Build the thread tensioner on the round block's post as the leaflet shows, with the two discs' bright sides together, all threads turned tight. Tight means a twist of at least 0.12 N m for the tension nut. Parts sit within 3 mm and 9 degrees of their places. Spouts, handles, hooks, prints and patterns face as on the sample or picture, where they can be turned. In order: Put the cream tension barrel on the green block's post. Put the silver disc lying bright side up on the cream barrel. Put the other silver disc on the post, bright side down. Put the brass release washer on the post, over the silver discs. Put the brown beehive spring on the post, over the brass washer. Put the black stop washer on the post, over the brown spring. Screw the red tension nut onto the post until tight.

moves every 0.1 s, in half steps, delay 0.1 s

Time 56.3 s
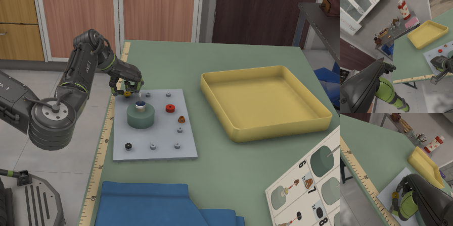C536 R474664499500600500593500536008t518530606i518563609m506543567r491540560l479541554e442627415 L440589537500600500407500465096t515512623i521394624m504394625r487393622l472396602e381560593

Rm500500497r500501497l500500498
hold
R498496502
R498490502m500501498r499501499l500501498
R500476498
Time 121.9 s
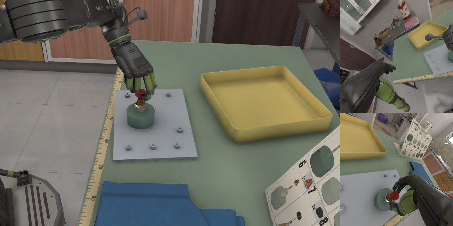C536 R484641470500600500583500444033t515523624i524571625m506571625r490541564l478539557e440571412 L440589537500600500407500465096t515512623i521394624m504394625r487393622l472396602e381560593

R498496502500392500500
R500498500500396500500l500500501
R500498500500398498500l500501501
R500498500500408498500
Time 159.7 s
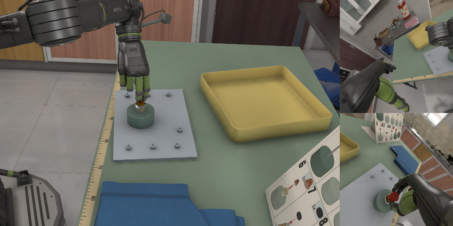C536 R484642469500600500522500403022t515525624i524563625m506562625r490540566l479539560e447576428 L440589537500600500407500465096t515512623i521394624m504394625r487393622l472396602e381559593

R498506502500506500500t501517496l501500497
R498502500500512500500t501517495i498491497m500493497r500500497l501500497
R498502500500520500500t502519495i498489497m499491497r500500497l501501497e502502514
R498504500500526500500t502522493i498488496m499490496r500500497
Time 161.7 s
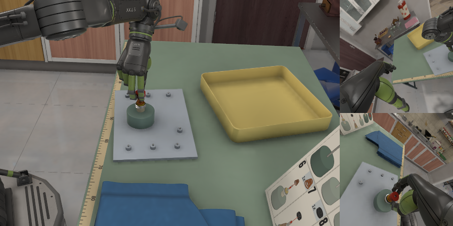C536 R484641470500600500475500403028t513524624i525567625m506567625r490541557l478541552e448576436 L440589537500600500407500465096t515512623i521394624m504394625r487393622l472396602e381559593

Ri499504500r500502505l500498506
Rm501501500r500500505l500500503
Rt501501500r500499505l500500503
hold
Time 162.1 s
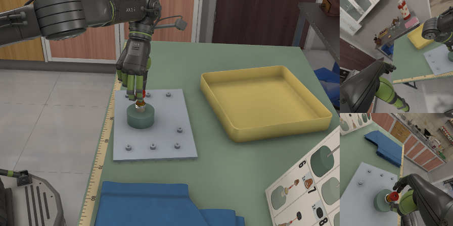C536 R484641470500600500475500403034t514522624i524571625m506571625r490541564l478540557e448576436 L440589537500600500407500465096t515512623i521394624m504394625r487393622l472396602e381559593

Rr500500502l500500502
R498498500500496500500r500500501
R498498500500478500500l501500501
R498498500500456500500l501499501
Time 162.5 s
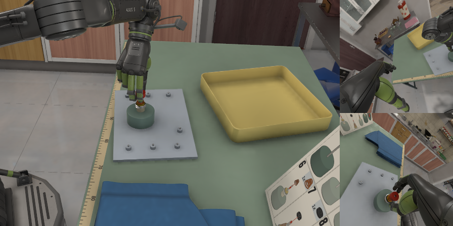C536 R484641470500600500481500402033t515523624i524571625m507571625r490540566l478540559e448575436 L440589537500600500407500465096t515512623i521394624m504394625r487393622l472396602e381559593

R498496498500430500500e489480470
R498496498500412500500
R498496498500402500500
R498498500500400500500e481486434
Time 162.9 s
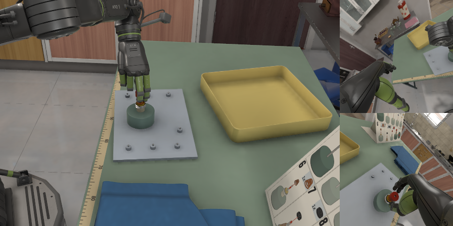C536 R484641470500600500541500409033t515523624i524571625m507571625r490540566l479539559e445572426 L440589537500600500407500465096t515512623i521394624m504394625r487393622l472396602e381560593

R498498500500400500500
R498498500500400500500
R498498500500402500500e472528410
R498496500500406500500
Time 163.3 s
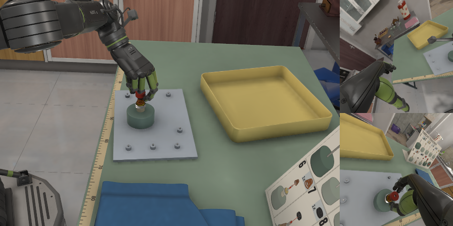C536 R485641469500600500592500460033t515523624i524571625m507571625r490540566l479539559e439573408 L440589537500600500407500465096t515512623i521394624m504394625r487393622l472396602e381560593

R498498500500422498500
R498496500500444498500
R498498502500472500500
R498498502500494500500
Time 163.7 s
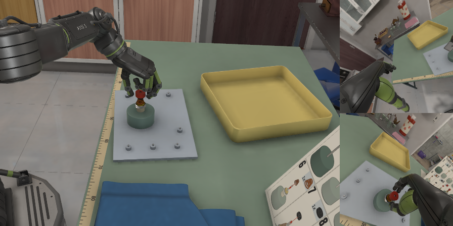C536 R485641469500600500600500502033t515523624i524571625m507571625r490540566l479539559e435578398 L440589536500600500406500465096t515512623i521394624m504394625r487393622l472396602e381560593

R498498502500504500500
R498498502500506500500
hold
hold
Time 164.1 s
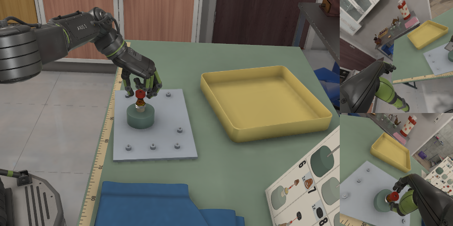C536 R485641470500600500600500499033t515523624i524571625m507571625r490540566l479539559e435578398 L440589537500600500407500464096t515512623i521394624m504394625r487393622l472396602e381560593

hold
Rt500504500i500495500m500496500
R498496500500502500500
Rt500504500i500495500m500496500
Rt500504500i500495500m500496500
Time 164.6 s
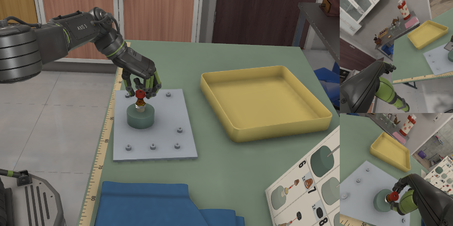C536 R485641469500600500600500499025t515526624i524566625m507567625r490540566l479539559e435578398 L440589537500600500407500465096t515512623i521394624m504394625r487393622l472396602e381560593

Rt500504500i500495500m500496500
Rt500499500i500495500m500496500
Ri500500499m500496501
R496500500t500506499i499496499m500499500
R496504500t501519495i499492497m499495497r500500498l500500498
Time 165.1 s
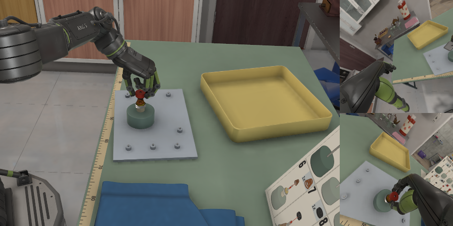C536 R485641469500600500600500498023t515526624i524564625m507563626r490540566l479539559e435578398 L440589537500600500407500465096t515512623i521394624m504394625r487393622l472396602e381560593

R496508500t502522494i498488497m499492496r500500497l501500497
R496506500498508500500t502521493i498488496m499491496
R498504500498518500500t502523492i498487496m500490496r500500497l501501497
R498506500500530500500t503525491i498485495m500489495r500500497
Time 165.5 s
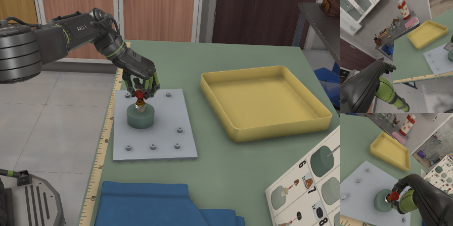C536 R485642469500600500600500495018t515530624i524563625m506563625r490540563l479539557e436577400 L440589537500600500407500465096t515512623i521394624m504394625r487393622l472396602e381560593

R498504500500538500500t504526490m500488495l500500498
R498504498500540502500r500500497l500500498e517488538
R496506498500542502500l500500498
R496506498498544500500t508526490r500501497l500501498
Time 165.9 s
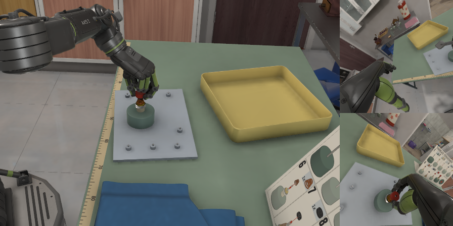C536 R485642470500600501595500469017t511530624i525561625m507563625r490540560l479540554e439575407 L440589537500600500407500464096t515512623i521394624m504394625r487393622l472396602e381560593

R496506498498542502500
R496506496500534502500t510526490r500501498l500501498
R496506496500526502500
Rt512526491r500501499l500501499
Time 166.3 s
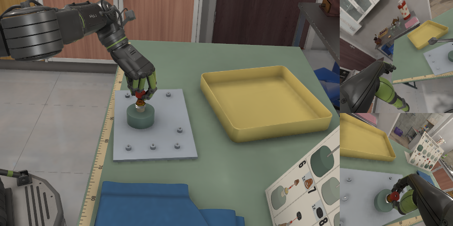C536 R485642470500600501583500444017t510530623i525561625m507564625r490541557l478541551e442575413 L440589537500600500407500465096t515512623i521394624m504394625r487393622l472396602e381560593

hold
hold
R496500498t506514497i498493498m499493498
R496494498498504500500t499500500i500499500m500500501
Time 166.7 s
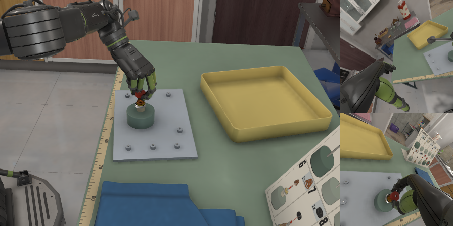C536 R485642470500600500582500442017t511530624i525561625m507563625r490541557l478542551e442575413 L440589537500600500407500465096t515512623i521394624m504394625r487393622l472396602e381560593

R496496498500506500500t499498500i500502500m500502500
R496496498500508500500t500496500i500504500m500504500
R496496498500508500500t502494500i500508500m500507499r500499502l500499502
R498496500500506500500t504494500i499508500m500505500r500499504l500498504
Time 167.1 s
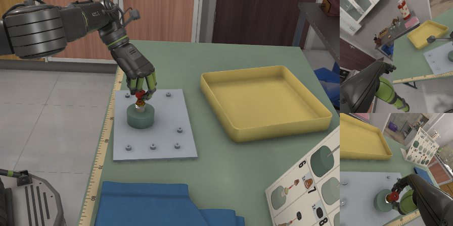C536 R485641469500600500579500439024t510527624i526565625m507567625r490541557l478542551e442574414 L440589537500600500407500465096t515512623i521394624m504394625r487393622l472396602e381560593

Rt504497500i498506500l500499503
Ri498502500r500500506l501499505
Rl501499504
Ri500499500r500500504
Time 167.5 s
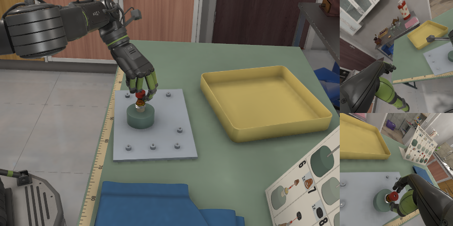C536 R485641469500600500578500438034t514522624i524572625m507571625r491540563l479540556e442574414 L440589537500600500407500465096t515512623i521394624m504394625r487393622l472396602e381560593

R498496500t501494500i500506500m500507500l500500502
R498486500t501486500i500514500m500515500r499500502
R498472500l500500501e494482502
R498450500
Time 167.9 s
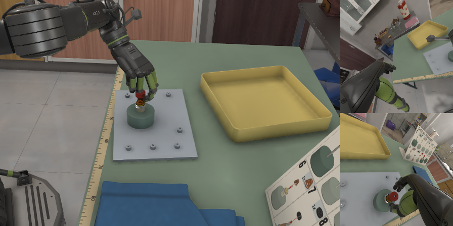C536 R485640469500600500578500438051t515514624i524580626m507581625r490540566l479539559e442573414 L440589537500600500407500465096t515512623i521394624m504394625r487393622l472396602e381560593

R498430502
R498422502
R498424500
R498440500
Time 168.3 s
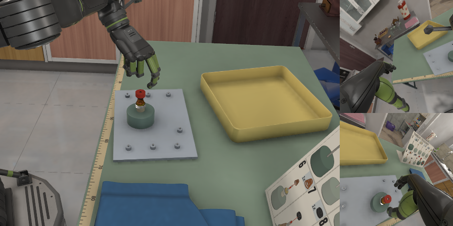C536 R485625469500600500578500438062t515508624i524585625m507586625r490540566l479539559e439567413 L440589537500600500407500465096t515512623i521394624m504394625r487393622l472396602e381560593

R498462500
R498482502
hold
R498498500
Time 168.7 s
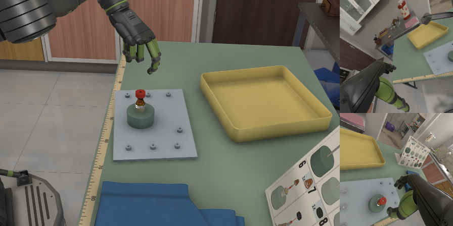C536 R485619469500600500578500438062t515508624i524585625m507586625r490540566l479539559e438566413 L440589537500600500407500465096t515512623i521394624m504394625r487393622l472396602e381560593

hold
hold
hold
hold
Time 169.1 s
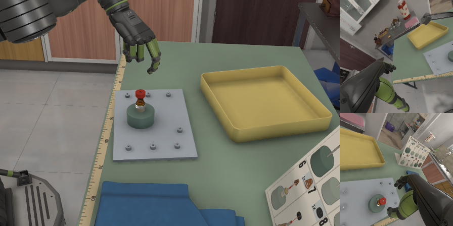C536 R485619469500600500578500438062t515508624i524585625m507586625r490540566l479539559e438566413 L440589537500600500407500465096t515512623i521394624m504394625r487393622l472396602e381560593

hold
hold
hold
hold
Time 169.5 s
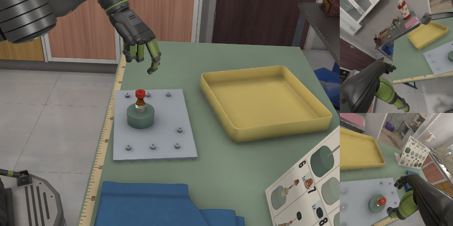C536 R485619469500600500578500438062t515508624i524585625m507586625r490540566l479539559e438566413 L440589537500600500407500465096t515512623i521394624m504394625r487393622l472396602e381560593

done
